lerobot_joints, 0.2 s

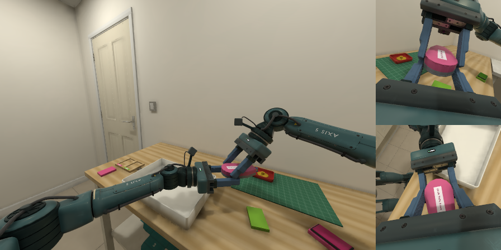R joints 113 58 -95 91 -48 78 -51, 483 -204 166, 7 62 -78, 100 -7 3, 59. L joints 82 10 -86 75 -7 30 -92, 483 -208 140, -8 -100 1, -100 8 -2, 59. Torso joints 265. Base. Camera 122 -12 388, 97 -13 -19, -13 -99 0
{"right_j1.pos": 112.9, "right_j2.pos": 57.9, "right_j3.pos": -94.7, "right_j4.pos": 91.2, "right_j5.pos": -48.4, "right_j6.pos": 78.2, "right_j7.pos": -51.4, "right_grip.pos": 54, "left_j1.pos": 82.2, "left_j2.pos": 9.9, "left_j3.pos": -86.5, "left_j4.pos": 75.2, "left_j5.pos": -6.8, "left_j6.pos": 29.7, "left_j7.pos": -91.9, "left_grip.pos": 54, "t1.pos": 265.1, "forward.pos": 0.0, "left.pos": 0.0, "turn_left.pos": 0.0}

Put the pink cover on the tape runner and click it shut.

{"right_j1.pos": 113.0, "right_j2.pos": 58.0, "right_j3.pos": -94.5, "right_j4.pos": 90.9, "right_j5.pos": -47.9, "right_j6.pos": 78.3, "right_j7.pos": -50.9, "right_grip.pos": 64, "left_j1.pos": 82.0, "left_j2.pos": 9.8, "left_j3.pos": -86.9, "left_j4.pos": 75.2, "left_j5.pos": -7.2, "left_j6.pos": 29.7, "left_j7.pos": -92.3, "left_grip.pos": 45, "t1.pos": 265.1, "forward.pos": -0.1, "left.pos": 0.2, "turn_left.pos": 0.0}
